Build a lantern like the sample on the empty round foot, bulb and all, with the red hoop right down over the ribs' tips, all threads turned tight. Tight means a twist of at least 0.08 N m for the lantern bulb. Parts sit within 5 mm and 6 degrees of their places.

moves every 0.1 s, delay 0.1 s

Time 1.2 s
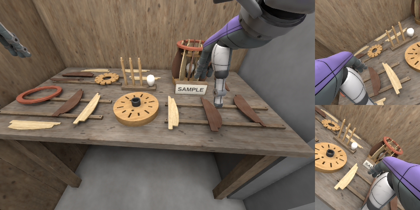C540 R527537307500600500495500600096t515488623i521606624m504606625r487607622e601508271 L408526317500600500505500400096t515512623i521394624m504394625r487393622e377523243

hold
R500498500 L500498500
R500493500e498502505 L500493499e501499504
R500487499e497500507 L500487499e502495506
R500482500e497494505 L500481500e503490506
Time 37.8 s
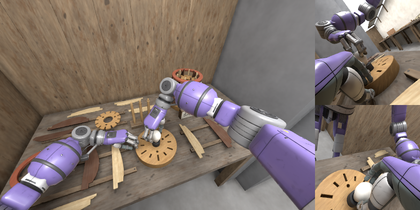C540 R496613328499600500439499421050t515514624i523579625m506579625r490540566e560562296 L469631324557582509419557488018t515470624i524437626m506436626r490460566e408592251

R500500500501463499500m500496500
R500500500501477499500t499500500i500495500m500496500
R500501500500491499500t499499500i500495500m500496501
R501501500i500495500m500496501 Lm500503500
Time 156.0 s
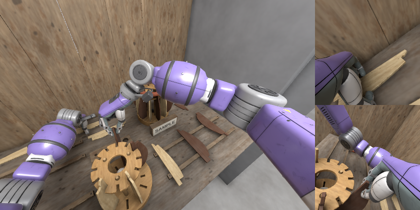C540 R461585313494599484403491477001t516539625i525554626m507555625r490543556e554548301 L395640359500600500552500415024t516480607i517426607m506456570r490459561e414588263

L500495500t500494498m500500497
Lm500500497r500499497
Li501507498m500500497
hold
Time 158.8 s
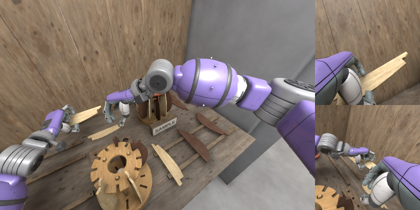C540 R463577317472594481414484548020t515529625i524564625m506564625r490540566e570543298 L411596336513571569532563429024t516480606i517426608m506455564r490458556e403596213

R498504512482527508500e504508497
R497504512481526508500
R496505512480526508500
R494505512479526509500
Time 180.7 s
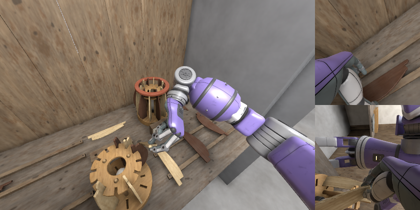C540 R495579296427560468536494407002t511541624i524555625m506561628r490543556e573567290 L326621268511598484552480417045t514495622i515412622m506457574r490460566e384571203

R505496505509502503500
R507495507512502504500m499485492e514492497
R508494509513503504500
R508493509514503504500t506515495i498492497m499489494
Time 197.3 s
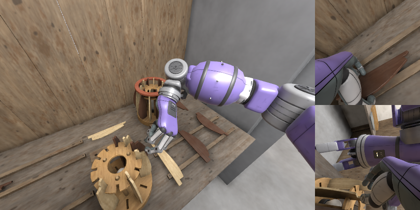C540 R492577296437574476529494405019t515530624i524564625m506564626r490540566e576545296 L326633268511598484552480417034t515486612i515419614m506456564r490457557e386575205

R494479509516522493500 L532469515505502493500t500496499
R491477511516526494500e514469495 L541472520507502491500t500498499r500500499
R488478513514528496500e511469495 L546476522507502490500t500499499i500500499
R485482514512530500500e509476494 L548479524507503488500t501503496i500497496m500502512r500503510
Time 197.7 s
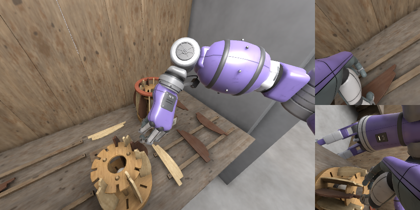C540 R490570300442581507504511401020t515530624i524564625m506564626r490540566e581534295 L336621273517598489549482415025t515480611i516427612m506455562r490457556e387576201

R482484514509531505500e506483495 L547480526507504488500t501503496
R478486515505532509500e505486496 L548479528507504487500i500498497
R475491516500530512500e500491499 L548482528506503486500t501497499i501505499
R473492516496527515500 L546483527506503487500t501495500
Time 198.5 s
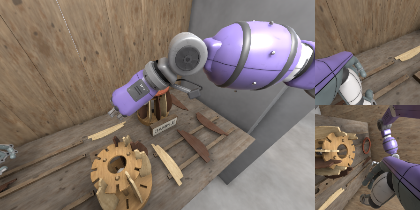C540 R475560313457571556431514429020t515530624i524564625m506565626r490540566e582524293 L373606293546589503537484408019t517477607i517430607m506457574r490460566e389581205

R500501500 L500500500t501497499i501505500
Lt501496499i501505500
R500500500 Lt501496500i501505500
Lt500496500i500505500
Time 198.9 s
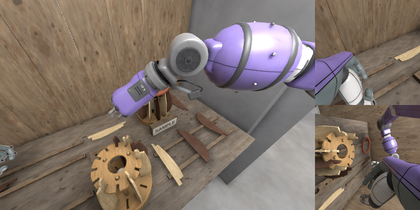C540 R475560313457570556431514429020t515530624i524564625m506565626r490540566e583524293 L373606293546589503537484408012t517474606i518437608m506457574r490460566e389581205

Lt500496500i500505500
Lt500496500i500505500
Lt500496500i500505500
Lt500496500i500505500
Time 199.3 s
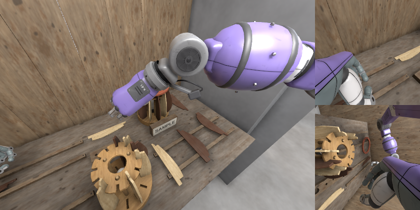C540 R475560313457570556431514429020t515530624i524564625m506565626r490540566e583524293 L373606293546589503537484408005t517470606i518442608m506457574r490460566e389581205

Lt500496500i500505500
Lt500496500i500504500
Lt500496500
L497501499499500501500t500502500i499491500
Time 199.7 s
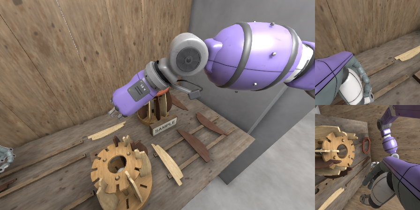C540 R475560314457570556431514429020t515530624i524564625m506565626r490540566e583524293 L373606293546589503537484408000t517464606i519448608m507457574r490460566e390581205

L490503495498499502500t500509501i498485499
L481507490496498504500t500515500i498481499
L471510485493498507500t499517502i498482500
L465512482492497509500t497517506i497482507
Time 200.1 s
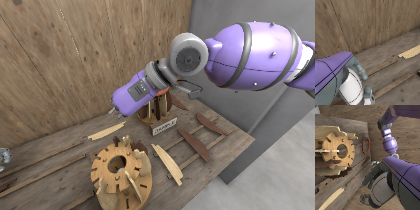C540 R475560314457570556431514429020t515530624i524564625m506565626r490540566e583524293 L370607292544590502538483409006t517469607i518438608m507457574r490460566e389580204

L461513480492497510500t497516512i498486514
L459515478491497510500t497511512
L459514479490497511500i500495506
L460514479490497511500i500497502
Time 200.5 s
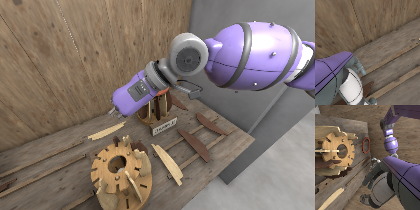C540 R475560314457570556431514429020t515530624i524564625m506565626r490540566e583524293 L351614282531595491546477414041t514492618i515415620m506457574r490460566e386575203

L464513482492497509500t501501501
L470511485493497508500
L478508489495498507500
L486505492497499504500
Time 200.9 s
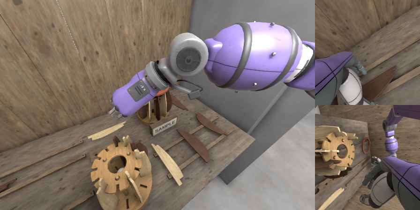C540 R475560313457570556431514429020t515530624i524564625m506565626r490540566e583524293 L335619273518596479553473420044t514494622i515412622m506457574r490460566e383571205

L494502497498500502500t500501500
hold
L500500500
hold
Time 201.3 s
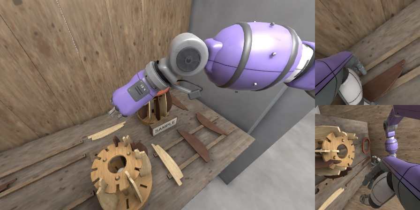C540 R475560314457570556431514429020t515530624i524564625m506565626r490540566e583524293 L331621271514596476554472421045t514494622i515412622m506457574r490460566e382570205

hold
hold
Lt499500500
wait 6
L499509499501500500500
L498518498502500501500
L497523497502500501500
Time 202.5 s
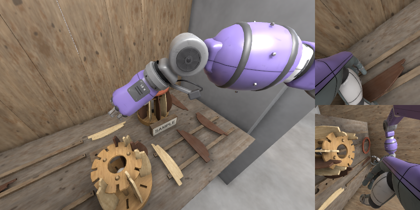C540 R475560313457570556431514429020t515530624i524564625m506565626r490540566e583524293 L330623271514596477555473421045t514494622i515412622m506457574r490460566e382570205

L497522498502500501500
L498520498502500501500
L499515499
L500513500
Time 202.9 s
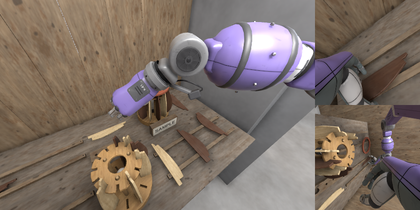C540 R475560313457570556431514429020t515530624i524564625m506565626r490540566e583524293 L329632270513597479555476420045t514494622i515412622m506457574r490460566e385574205

L500512500t501499498i500503496
L500510500t501496493i500505493
L501508499t501495491i500505492
L500507499t501495492i501505493
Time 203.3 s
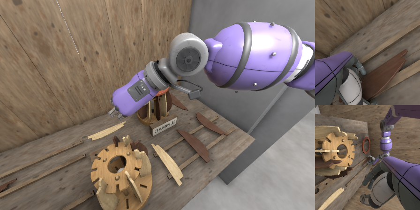C540 R475560314457570556431514429020t515530624i524564625m506565626r490540566e583524293 L329637270513597480555476420040t515492617i515416617m506457574r490460566e386576206

L500505500t501495492i501505492
L500503500t500497499i500501501
L500502500t499496502i500503503m500500499r500500499
Lt500494503i501506503m500500497r500500497
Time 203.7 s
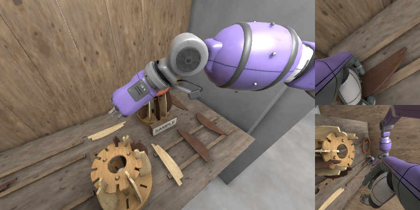C540 R475560314457570556431514429020t515530624i524564625m506565626r490540566e583524293 L329638270513597480555476420036t515488611i515418611m506457574r490460566e386577207

L500502499t500491501i501507501
L500500499t501491498i501507498m500500497r500500497
L501496499m500500497r500500497
L500494499m500500497
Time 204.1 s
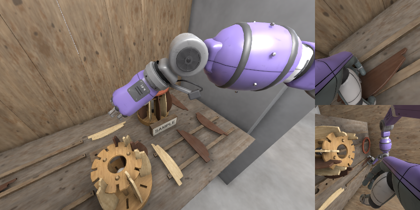C540 R475560314457570556431514429020t515530624i524564625m506565626r490540566e583524293 L329638270512597480555477420034t515487613i515419613m506457571r490460563e386576206

L500492500i501508499m500500497r500500497
hold
Lt499494499m500500497r500499497
Lt500497499i501503498m500500497r500499497
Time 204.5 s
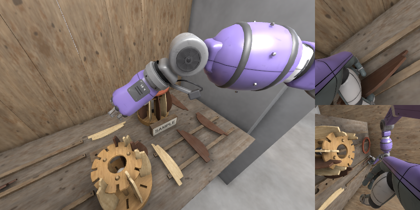C540 R475560313457570556431514429020t515530624i524564625m506565626r490540566e583524293 L329636270513597480555476420025t516481611i516425612m507457567r490459559e386576206

Li500501499m500500497
Li500500499m500499498r500499498
Lt501502496i500497497m500500509r500501509
hold
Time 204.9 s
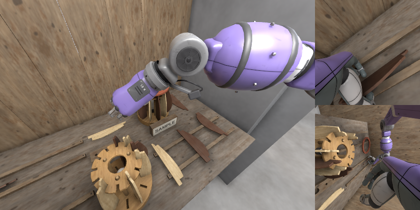C540 R475560313457570556431514429020t515530624i524564625m506565626r490540566e583524293 L329636270513597480555476420023t516480610i516427611m507456564r490458556e386576206

Li500501498
Lt500497499i500506499
Lt500495500i500505500
Li501505500
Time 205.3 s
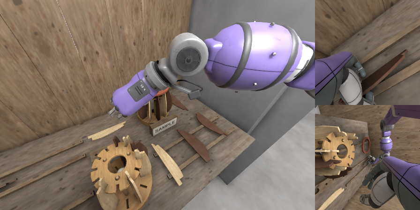C540 R475560313457570556431514429020t515530624i524564625m506565626r490540566e583524293 L329636270513597480555476420023t517480607i517429608m507457574r490460566e386576206

Li500505500
Li500505500
Lt501497500i501505500
Lt501496500i501505500
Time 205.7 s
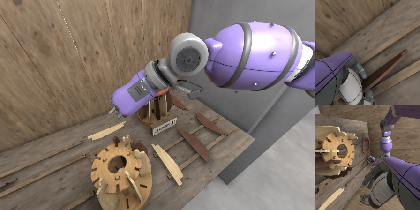C540 R475560313457570556431514429020t515530624i524564625m506565626r490540566e583524293 L329636270513597480555476420016t517477607i517434608m507457574r490459566e386576206

Lt501496500i501505500
Lt500496500i500505500
Lt500496500i499500500
Lt500499499i500501499
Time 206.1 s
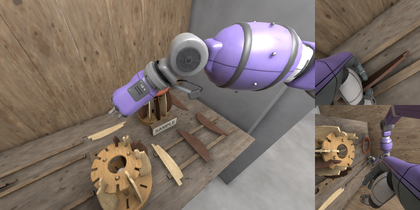C540 R475560314457570556431514429020t515530624i524564625m506565626r490540566e583524293 L329635270513597480555476420009t517472607i518440608m507457574r490459566e386576206

L500500500t500498498i501503498m500500498r500500498
Lt500495497i501507497m500500497r500500497
Lm500500497
L500500500501500500500t501494498i501506498m500500497r500500497
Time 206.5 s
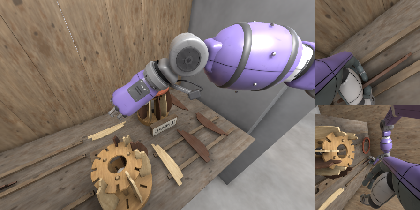C540 R475560313457570556431514429020t515530624i524564625m506565626r490540566e583524293 L329636270513597480555476420005t517469605i519442606m507457572r490459564e386576206

L499499502503500502500t501493497i501507497m500500497r500500497
L498499503506499504500t501493497m500500497
L497499503507499504500t501490496i502509496m500500497r500499497
L497499504507499504500i502510496m500500497
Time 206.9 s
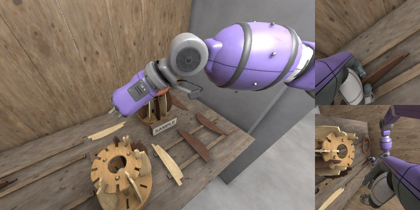C540 R475560313457570556431514429020t515530624i524564625m506565626r490540566e583524293 L329635271509599486556483419000t519465605i519446606m507456568r490459560e387577204

L497499504507499505500m500500497r500499497
L498500503507499505500t500490495m500500497
L498499503506499504500m500500497r500499498
L498499503505499503500m500500497
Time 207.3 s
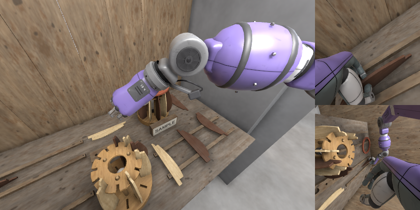C540 R475560314457570556431514429020t515530624i524564625m506565626r490540566e583524293 L327635273503600496558496419000t519466606i519447607m507455566r490458557e390580201

L498500502503500502500
hold
L500500500
L500499500
L500496500
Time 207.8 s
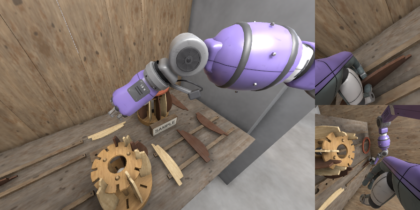C540 R475560313457570556431514429020t515530624i524564625m506565626r490540566e583524293 L327635274500600500558500419000t519466606i519447607m506454565r490457556e391582201

L500492500
L500490500
L500490500
L500491500
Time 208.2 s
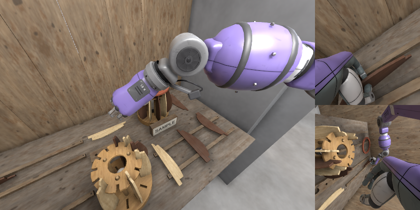C540 R475560314457570556431514429020t515530624i524564625m506565626r490540566e583524293 L327632274500600500558500419000t519466606i519447607m507454565r490457556e391581200

L500492500
L500495500
hold
hold
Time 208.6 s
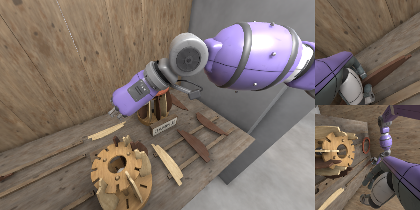C540 R475560314457570556431514429020t515530624i524564625m506565626r490540566e583524293 L327629274500600500558500419000t519466606i519447607m507454565r490457556e390580200

R494501507497505503500 L500487500
R488502515494510507500 L502473501
R482503522490515510500 L508467509501497500500t499490494m500501498
R477504528488519513500 L517467519502495501500
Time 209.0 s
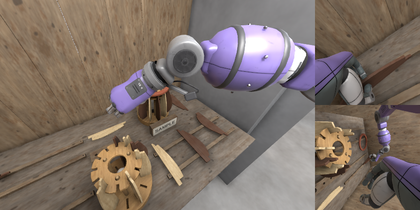C540 R472560317457571556425507434020t515530624i524564625m506565626r490540566e581526294 L327623274500600500558500419000t519466606i519447607m507454565r490457556e389578199

R475505532487521515500 L527472530502493501500
R474505533486522516500e481509508 L535479538503491501500
R472505534486523517500e478515509 L540482542505490502500
R472504534486523516500e475528508 L542484542506490502500
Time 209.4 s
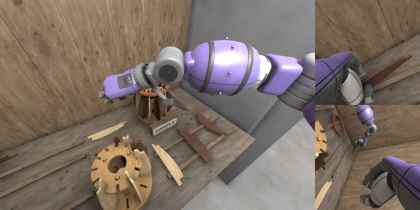C540 R462562330459573555410479461020t515530624i524564625m506565626r490540566e574530298 L338611286498600503566504425000t518466606i519447607m506454564r490457556e389578201

R472505534486524516500e471541507 L543485541508491502500
R472503535486524517500e467546503 L543485541510492503500
R475505532487522516500 L544489539511493503500
R478502529489520514500 L544487538512495503500
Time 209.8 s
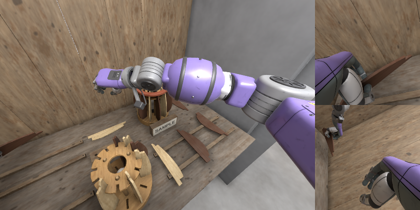C540 R449564345460576552412453501020t515530624i524564625m506565626r490540566e561545300 L356604304492599514576515436000t518466606i519447607m506454564r490457556e390583211

R483504522491516510500 L546490537513497502500
R489502515494511507500 L546491536515498502500
R495501508 L546492535516500501500e521519522
L546492534517503500500
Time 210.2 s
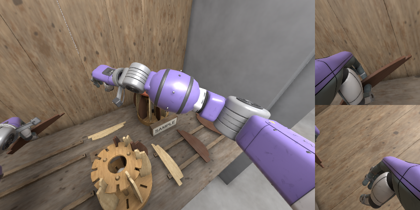C540 R442566354460577550423442528020t515530624i524564625m506565626r490540566e549557299 L376599322487593533578530446000t518466606i519447607m506454564r490457556e397591223

L546493533519506498500
L546495533520508495500
L548497533521512493500e524515505
L547498531521515491500
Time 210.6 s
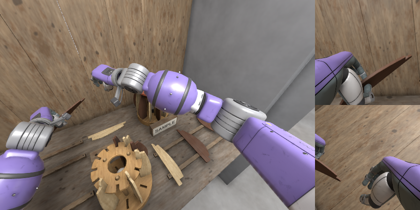C540 R441566355460577551424441529020t515530624i524564625m506565626r490540566e548557299 L397595338493581558576542450000t518466606i519447607m506454564r490457556e408599229

L542500526520518489500
L536501522518518488500
L526501516513515490500
L517501511509511492500
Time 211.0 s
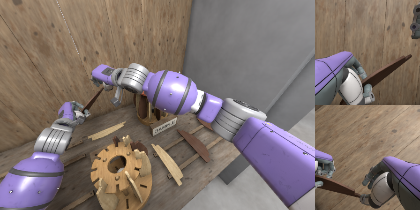C540 R441566355460576551424441529020t515530624i524564625m506565626r490540566e548557299 L417594351521560577570546445000t518466606i519447607m506454564r490457556e415603230

L508501506505506496500
hold
hold
hold
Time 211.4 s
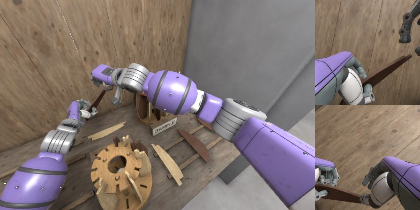C540 R441566355460576551424441529020t515530624i524564625m506565626r490540566e548557299 L423594354533551579567546442000t518466606i519447607m506454564r490457556e415603230

hold
R498506505500500501500
R496513509500499502500
R495516510
R495515509t500503500i500497500m500497500
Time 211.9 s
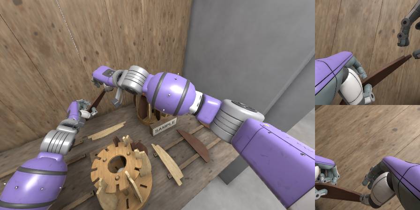C540 R440568357459576550425440528020t515530624i524564625m506565626r490540566e547559299 L422594354533551579567546442000t518466606i519447607m506454564r490457556e415603230

R495513508t500505500i500495500m500494500
R495511506i500495500
R497507504t500504500i500494500m500494500
R499503501t500504500i500494500m500494500
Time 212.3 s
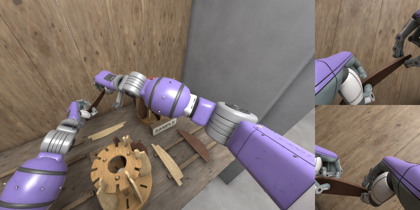C540 R438574360458576550425440528011t515534624i524560626m506560626r490540566e544560298 L422594354533551579567546442000t518466606i519447607m506454564r490457556e415603230

Ri500494500m500494500
Rt500504500i500494499m500494499
Rt500502499i500498499m500498499
Rt501508497i499497498m500497497r500500498 Lt499492495i502507496
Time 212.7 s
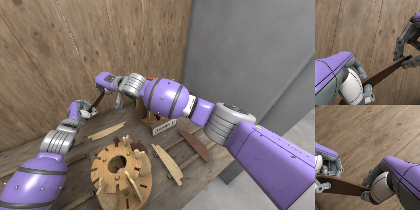C540 R438575361458576550425440528003t515536625i524554626m506554626r490540566e543560298 L422594354533551579567546442000t518466606i519447607m506454564r490457556e415603230

Rt501514495i498495498m500495497r500500497 Lt500497499i501502499m500500499
Rt501515495i498494498m499494497 Lt500501500i499500500m500500501
Rr500500497 Li498499499m500500501
Ri499493498m499493497r500500497 Lt500502499i499498500m500500501
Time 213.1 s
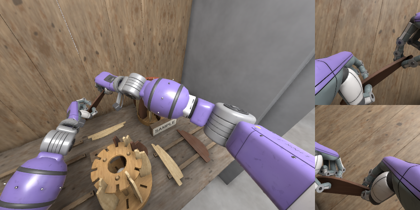C540 R438575361458576550425440528002t515538624i524554625m506554625r490540563e543560298 L422594354533551579567546442001t518467607i520447607m506454564r490457556e415603230

Ri499493497 Lt500503500i499497500
Rr500500497 Lt500506501i499493500m500501501r500501501
Lt499509500i498488500m500500502r500501505
Lt499506500m500501504r500502506
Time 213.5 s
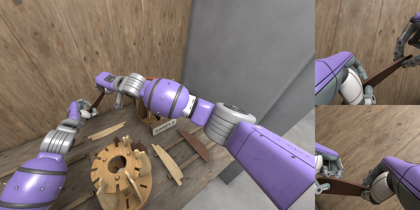C540 R438575361458576550425440528001t515538624i524554625m506554625r490540560e543560298 L422594354533551579567546442007t518470607i519443607m506454565r490458556e415603230

Rr500501498 Lt499502499i499494501m500501505r500502506
Lt500498500m500501505r500501505
Lm500501504
Rr500501499 L499499499t500498500i500499500m500501503
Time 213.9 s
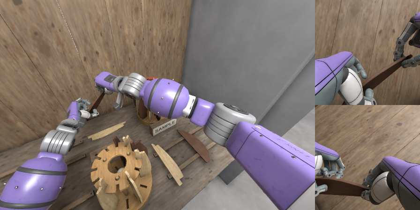C540 R438575361458576550425440528001t515538624i524554625m506554626r490541558e543560298 L422594354533551579567546442016t517475607i517433608m506455571r490460564e415603230

L497495492m500501502r500500501
R502499500 L495491486
R511495500501498496500r500501499 L494490484
R522490501502495491500 L494491486
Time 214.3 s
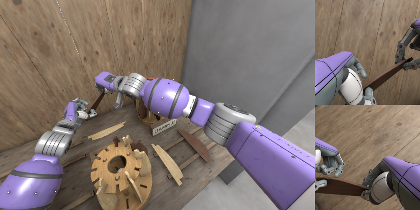C540 R438575361458576550425440528001t515538624i524554625m506554626r490542557e544560298 L421591351533551579567546442014t518474607i517432608m506456574r490460566e413602227

R535484501503492486500 L497494493
R544482500504489482500
R546486495504486479500 L500500500
R543493489504484478500
